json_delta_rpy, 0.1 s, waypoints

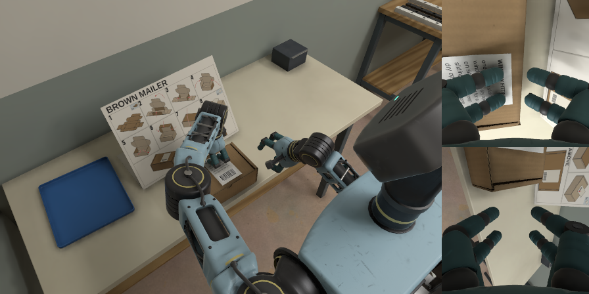R 442 -144 932, 70 -1 -72, 72 -2 70, 39, tips 18 -28 131, 19 27 131, -19 28 131, -19 -28 131. L 582 -17 873, 15 -1 -99, 99 -2 15, 24, tips 19 20 109, 19 -20 109, -19 -20 109, -19 19 109. Base. Camera -2 357 1720, 53 -38 -75, -60 -80 -2

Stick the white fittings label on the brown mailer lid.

{"right": {"position": {"x": 1.8, "y": 0.1, "z": 0.2}, "rotation": {"roll": -0.2, "pitch": -0.7, "yaw": -0.5}, "thumb": {"thumb_x": 0.0, "thumb_y": 0.2, "thumb_z": -0.5}, "index": {"index_x": 0.0, "index_y": 0.6, "index_z": 0.5}, "middle": {"middle_x": 0.0, "middle_y": -0.2, "middle_z": 0.2}, "ring": {"ring_x": 0.0, "ring_y": -0.1, "ring_z": 0.2}}, "left": {"position": {"x": -2.8, "y": -0.4, "z": -4.0}, "rotation": {"roll": 0.1, "pitch": -0.3, "yaw": -0.1}, "grip": 0.29, "thumb": {"thumb_x": 0.0, "thumb_y": -0.6, "thumb_z": 0.2}, "index": {"index_x": 0.0, "index_y": -10.1, "index_z": 5.0}, "middle": {"middle_x": 0.0, "middle_y": -7.1, "middle_z": 5.7}, "ring": {"ring_x": 0.0, "ring_y": 0.0, "ring_z": 0.5}}, "base": {"forward": 0.2, "left": -0.3, "turn_left": 0.0}}
